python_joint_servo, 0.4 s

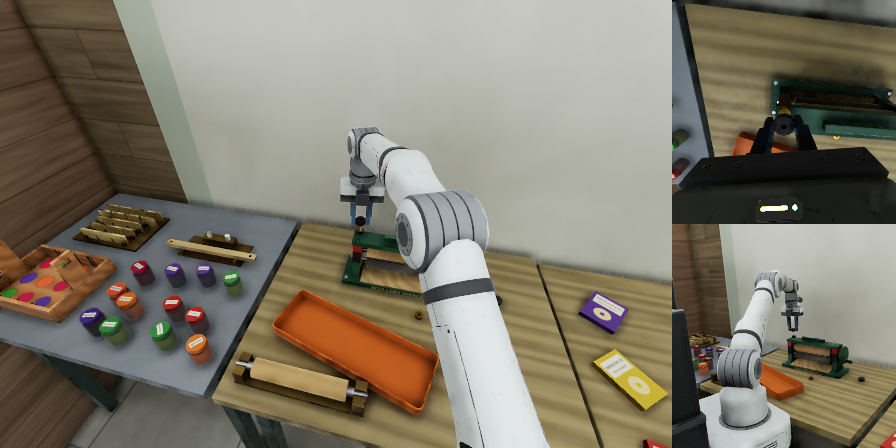R joints -37 53 50 0 77 -166, 630 422 199, 0 -1 -100, 39 -92 0, 28. Torso joints 481. Camera 1 188 728, 69 34 -63, 44 -90 0
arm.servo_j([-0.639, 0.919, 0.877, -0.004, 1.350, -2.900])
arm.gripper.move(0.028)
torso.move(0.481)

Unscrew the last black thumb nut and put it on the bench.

arm.servo_j([-0.727, 0.854, 1.029, 0.000, 1.266, -2.330])
arm.gripper.move(0.018)
